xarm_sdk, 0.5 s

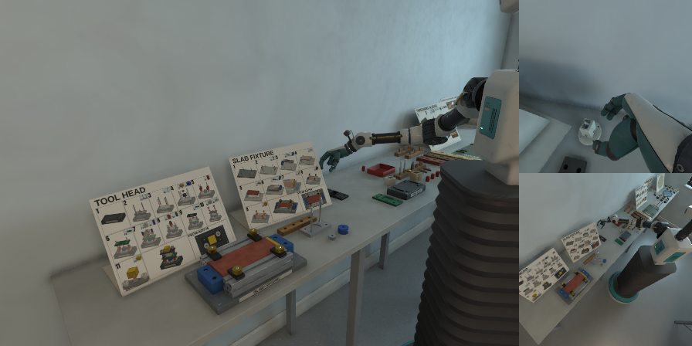R 486 -587 97, 46 44 -77, 69 -73 -1, 47, tips 15 16 125, 24 78 125, 6 78 125, -10 40 66, -22 39 59. Base. Camera 589 1013 664, 14 -93 -35, -99 -13 -4
arm.set_servo_cartesian([485.9, -587.3, 97.0, -179.5, -39.9, 43.2])
arm.set_gripper_position(420)
arm.move_thumb(15.1, 15.6, 124.5)
arm.move_index(24.0, 78.2, 125.3)
arm.move_middle(6.0, 78.1, 125.3)
arm.move_ring(-9.8, 39.9, 66.0)
arm.move_little(-21.5, 39.4, 59.3)
base.move(0.0, 0.0, 0.0)

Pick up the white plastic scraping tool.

arm.set_servo_cartesian([515.2, -574.8, 88.3, -179.9, -40.3, 42.6])
arm.move_thumb(15.2, 15.4, 124.5)
arm.move_ring(-9.9, 40.6, 65.4)
arm.move_little(-21.1, 39.1, 59.3)
base.move(0.0, 0.1, 0.0)
